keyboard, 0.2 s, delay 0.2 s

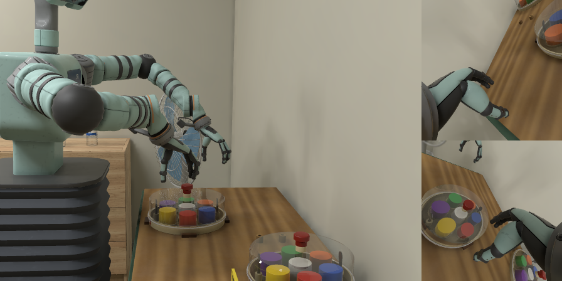R -79 313 1181, 0 100 1, 84 0 54, 70, tips 12 -2 104, 18 80 106, 3 80 106. L 18 352 1566, 0 100 -1, -91 0 41, 60, tips 13 -3 105, 17 -76 106, 3 -76 105. Base. Camera 1330, 0 18 98, 100 -2 0

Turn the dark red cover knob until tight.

R> x1
